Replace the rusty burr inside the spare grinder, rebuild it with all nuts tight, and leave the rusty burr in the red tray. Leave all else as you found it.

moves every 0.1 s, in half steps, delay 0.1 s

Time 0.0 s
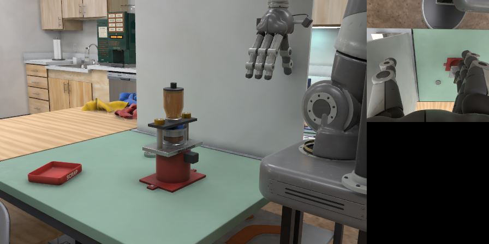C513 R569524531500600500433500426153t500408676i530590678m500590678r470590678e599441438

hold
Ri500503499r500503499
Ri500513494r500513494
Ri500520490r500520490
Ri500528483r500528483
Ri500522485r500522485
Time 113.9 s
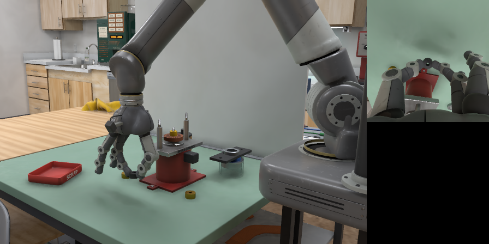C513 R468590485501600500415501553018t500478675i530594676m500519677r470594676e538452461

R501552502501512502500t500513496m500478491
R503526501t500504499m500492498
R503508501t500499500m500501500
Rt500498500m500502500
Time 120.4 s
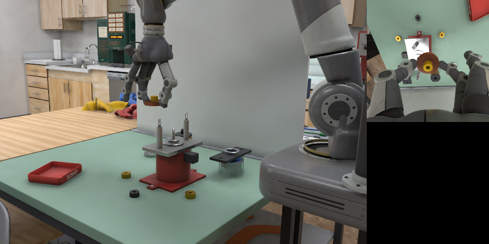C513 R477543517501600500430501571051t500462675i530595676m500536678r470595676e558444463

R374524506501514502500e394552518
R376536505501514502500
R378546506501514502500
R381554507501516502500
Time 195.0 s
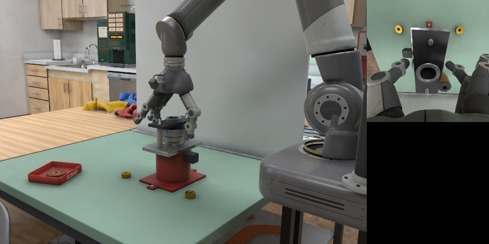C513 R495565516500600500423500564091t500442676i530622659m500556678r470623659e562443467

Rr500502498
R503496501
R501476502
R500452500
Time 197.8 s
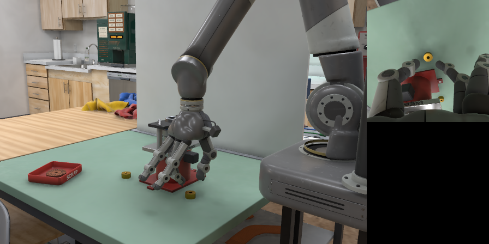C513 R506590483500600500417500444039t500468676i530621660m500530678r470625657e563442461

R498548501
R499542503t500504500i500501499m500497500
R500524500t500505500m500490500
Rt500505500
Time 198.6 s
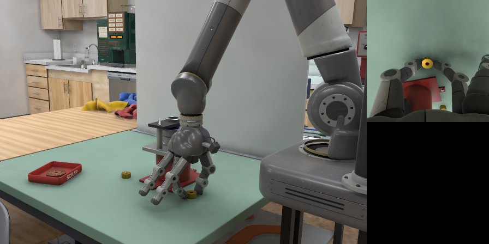C513 R506599484501600500417501444025t500473676i530625657m500522678r470625657e553446464

Rt500504499i500498502m500494498r500498502
Rt500507498i500494505m500488496r500494505
Rt500509497i500493506m500486495r500492507
Rt500509497i500493506r500492506
Rt500510497i500492506m500487496r500492506
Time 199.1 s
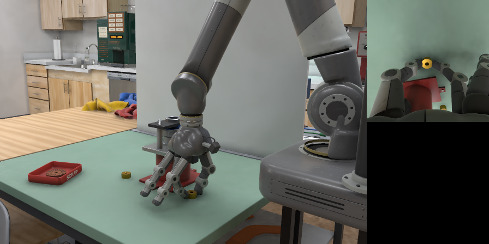C513 R506599484501600500417501444022t500474676i530620661m500519677r470620661e553446464

Ri500492506r500492506
Ri500492506r500492505
Ri500492505r500492505
R500496500498498501500i500495503r500492505
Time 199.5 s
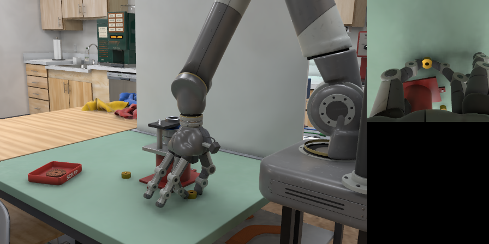C513 R506599484501600500417501444021t500475676i530611668m500519678r470611668e553446464

R498470501498486501500r500492505
R496434502501472502500i500496502m500487495r500493504
R494400506501454502500
R490382510500440500500i500495503
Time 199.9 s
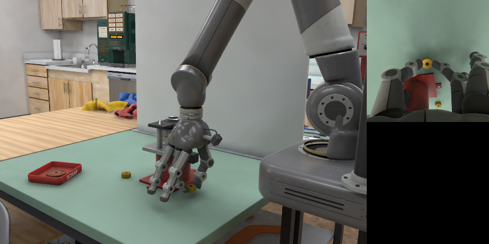C513 R506592484500600500424500435021t500475675i530605671m500519678r470601674e560443462

R481376519499434498500i500495502r500498500
R471378527499432498500
R461384537499432498500r500498501
R452390546501432497500i500496502r500497501
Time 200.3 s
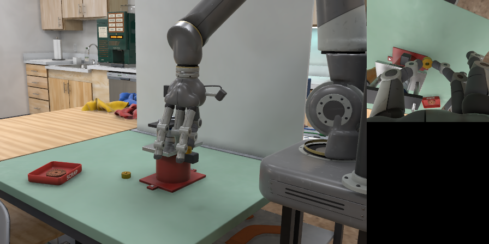C513 R502566488499600500463500407021t500475675i530599675m500519678r470597675e576440455

R443402555501434497500
R437420561499438498500
R443454555500450500500
R458484540500464500500
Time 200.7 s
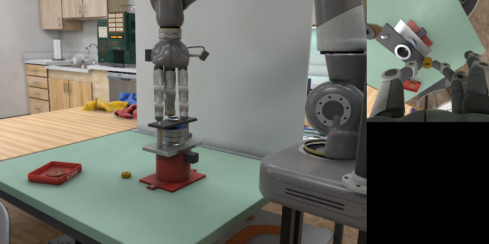C513 R490544499500600500513500401021t500475675i530595676m500519678r470594676e573440457

R479498520502482499500
R492500506
hold
hold
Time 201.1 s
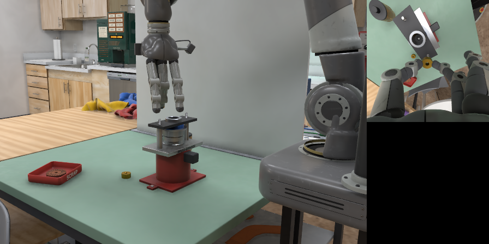C513 R484542504501600500529500404021t500475675i530595677m500519678r470594676e567442461

R502522499
R501542497
R501542497
R499530498
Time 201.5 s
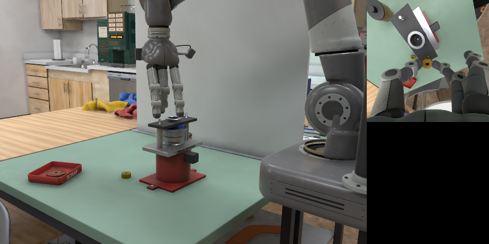C513 R485547504501600500528500404021t500475675i530595677m500519678r470594676e566442462

R502524499
R500522500
R500514500
hold
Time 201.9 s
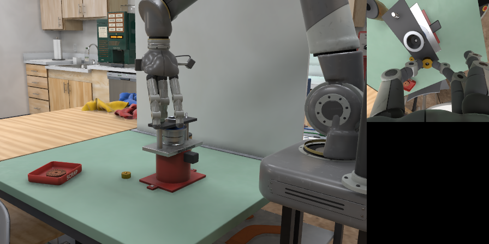C513 R484553504500600500528500404021t500475675i530595677m500520678r470594676e564442463

R501502502
hold
R501502502500506500500
R500502500500540500500
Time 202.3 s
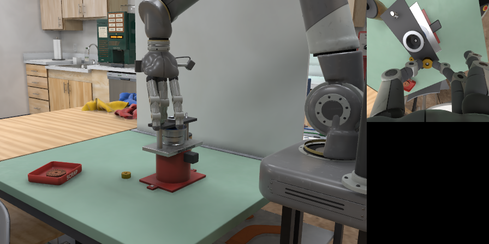C513 R484553504500600500528500404021t500476675i530595677m500520678r470594676e564442463

R498502501500578500500
R499502503500596500500
R499502503500598500500
R499502503500598500500
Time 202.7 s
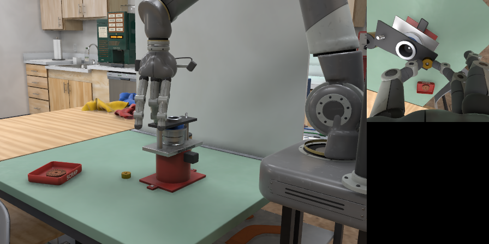C513 R484553504500600500471500404021t500476675i530595677m500520678r470594676e564442463

R499502503501598502500
R499502503501600502500
R501502502500600500500
R499502503500598500500
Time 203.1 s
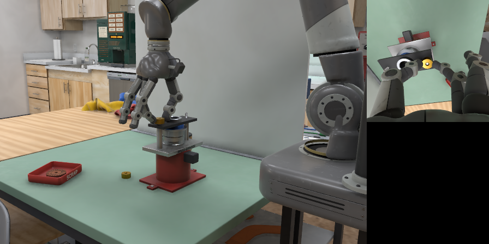C513 R484553504500600500414500450021t500476675i530595677m500520677r470594676e563442462

R499502503500598500500
R501502502498598501500
R501502502498598501500
R501502502500598500500
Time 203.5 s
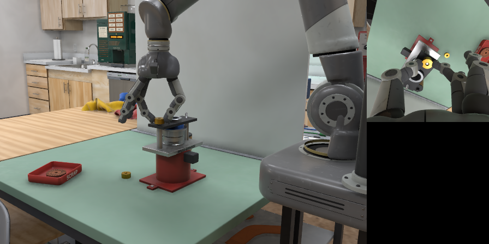C513 R484553504500600500402500521021t500475676i530595677m500520677r470594676e563443462

R501502502500598500500
R501502502500598500500
R501502502500598500500
R501504502500598500500t500506498m500491497
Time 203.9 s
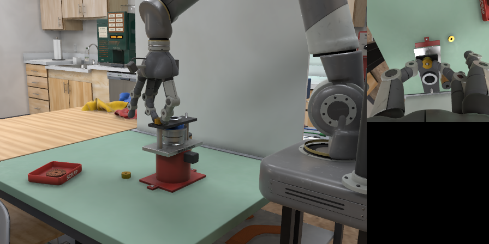C513 R484554505500600500443500582021t500475676i530595677m500519677r470594676e563443461

R501504502500598500500t500501500m500498500
R503502501500596500500t500499500m500501500
R501502502500562500500t500498500m500503500
R500502500500518500500t500497500m500504500
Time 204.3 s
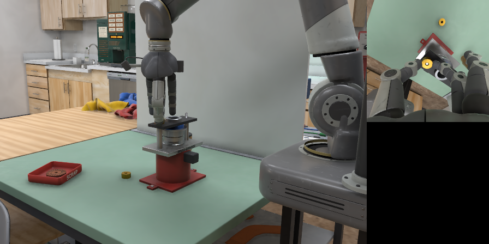C513 R485554505500600500509500600024t500474676i530595677m500521678r470594676e562442460

R500502500500468500500t500496500m500504500
R499500498500426500500
R499498498500408500500t500499500i500512493m500503500r500513494
R499500498500404500500i500517491r500516491
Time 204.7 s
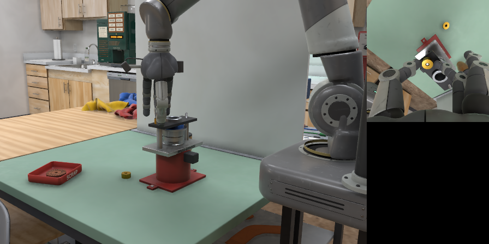C513 R485554504500600500476500597032t500470676i530595676m500525678r470595676e562443461

R500500500500404500500i500519489m500502500r500517490
R500498500500404500500i500516489r500516489e498500496
R500498500500404500500i500511491
R500496500500404500500i500509493r500509493
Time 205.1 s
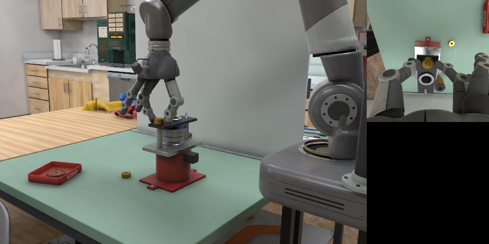C513 R484554504500600500417500555033t500470676i530616664m500527678r470616664e563442461

R501494502500404500500i500506495r500506495
R500492500500404500500r500505496
R500496500500404500500
R500500500500404500500i500501499
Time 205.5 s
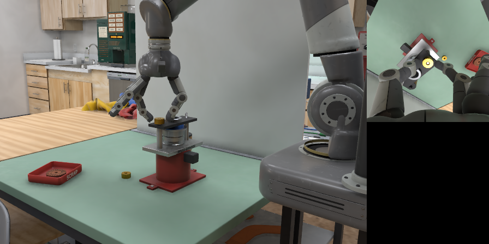C513 R484552504500600500401500484034t500470676i530624658m500527678r470624658e563442461

R501500502500404500500
R500500500500404500500
R500500500502406499500
R500500500502406499500
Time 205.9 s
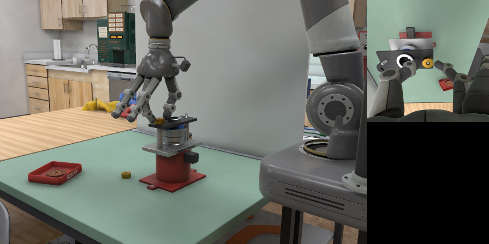C513 R484552504499600500438500422034t500470676i530624657m500527678r470624657e564442462

R500500500500404500500t500504500m500496500
R500504500499404498500t500505500
R500510500500404500500t500505500m500496500
R500508500500430500500t500505500m500496500
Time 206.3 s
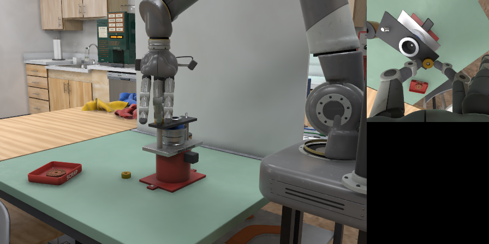C513 R484553504500600500507500400027t500474676i530624657m500524678r470624657e564442463

R503502501500470500500t500502499i500499501m500497499r500499501
Rt500505498i500495504m500492497r500495504
R500500500t500508497i500493506m500486495r500493506
Ri500492506m500486495r500492506
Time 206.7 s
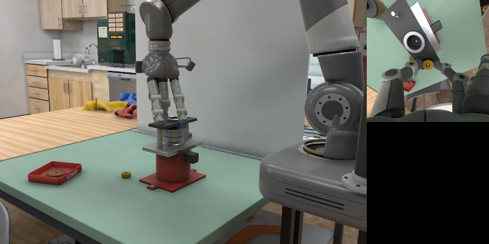C513 R485554504500600500529500404023t500476675i530622659m500523677r470622659e564442463

R500500500500526500500t500515494i500492506m500476490r500492506
R500498500500566500500t500522490i500492506m500466483r500492506
R498498501500592500500i500492505m500467484r500492505
R498498501500598500500t500522491i500492505m500466484r500492505
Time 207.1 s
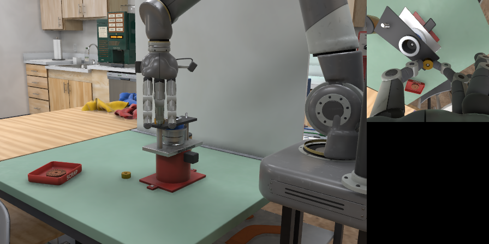C513 R485554504500600500496500400020t500477675i530612667m500521677r470612667e564442463

R501498502500596500500i500492505r500492505
R501498502500596500500t500522491i500492505r500492505
R500498500500598500500i500492505r500492505
R498498501500596500500t500521491i500493504r500493504
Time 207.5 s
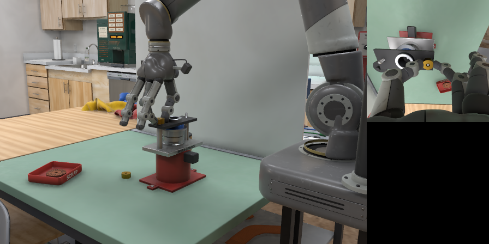C513 R485554504500600500429500429020t500478675i530603673m500521677r470603673e563443462

R499498503502596499500
R501498502502596499500t500521492m500468485
R501498502500598500500
R501498502500598500500
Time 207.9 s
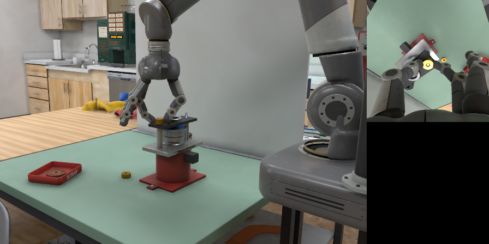C513 R485554504500600500400500496020t500478675i530597676m500521677r470598675e563443462

R501498502500596500500
R501498502500596500500t500520492i500499500m500470486r500499500
R501498502500598500500t500519492m500471487
R501498502500598500500i500499500r500499500
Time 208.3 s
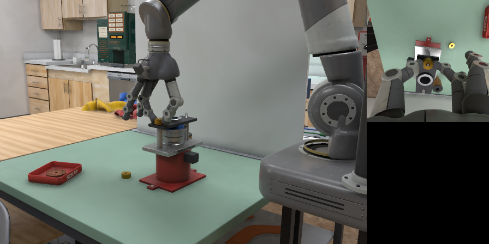C513 R484554504500600500424500565020t500477675i530596676m500521677r470597676e562443461

R501498502500596500500t500516494i500498500m500475490r500498500
R501498502500596500500t500507498i500499500m500489497r500499500
R501498502500598500500t500499500i500501500m500501500r500501500
R501498502500578500500t500498500m500502500
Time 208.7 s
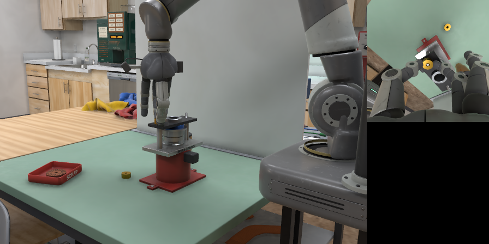C513 R484554504500600500488500599021t500476675i530595676m500521677r470595676e562443461

Rt500498500m500503500
R500500500500486500500t500498500m500503500
R499500498500440500500
R500500500500412500500t500498499
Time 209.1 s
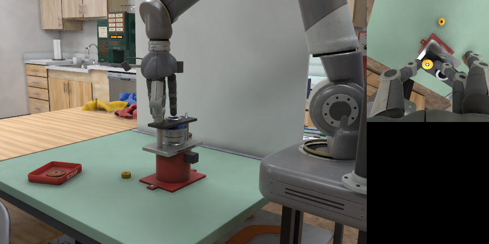C513 R484554504500600500501500600028t500473676i530597676m500524678r470597676e562443460

R501500502500402500500i500502499r500502499
R500500500500402500500
R502500499500404500500t500499500i500510494m500501500r500510494
R502498499500406500500i500517490m500502500r500517490
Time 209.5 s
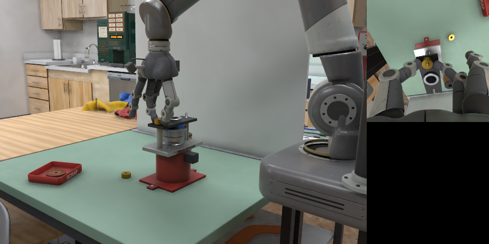C513 R484554504500600500433500575030t500472675i530598675m500525678r470598675e562443461

R500496500500404500500t500499501i500516490r500518489
R500494500500404500500i500516489r500516489
R500494500500404500500i500512491r500511491
R500496500500404500500i500509493r500507494e500500496
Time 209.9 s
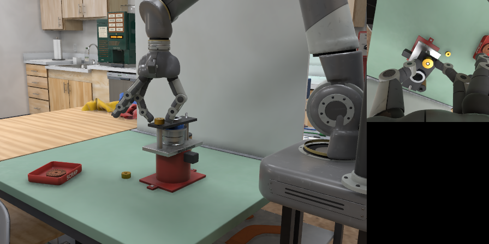C513 R485553504500600500401500510033t500471676i530618663m500527678r470618662e563442462

R500498500500404500500r500504496
R499500498500404500500i500502498
R501500502500406500500r500502499
R501500502500406500500
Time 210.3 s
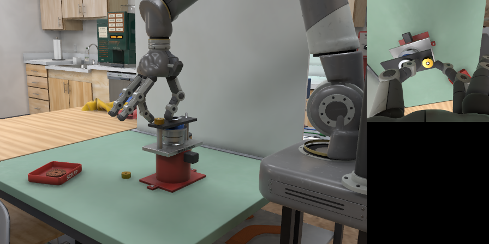C513 R484553504500600500420500440033t500471676i530623658m500527678r470623658e564442461

R500500500502404499500i500503498
R500500500502404499500t500501500i500502498
R500504500500404500500t500505500i500502498m500496500
R500508500500404500500
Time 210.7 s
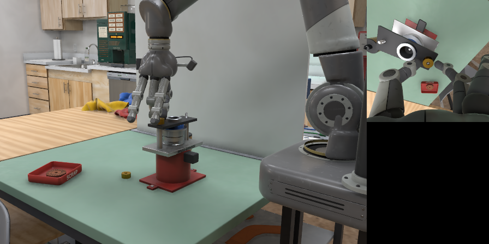C513 R484553504500600500481500402033t500471676i530624658m500527678r470625657e564442462

R500508500500418500500t500505500
R500504500500454500500t500504500m500496500
R500502500500486500500t500507498i500498501m500489497r500498502
Rt500517493i500494505m500473489r500493506
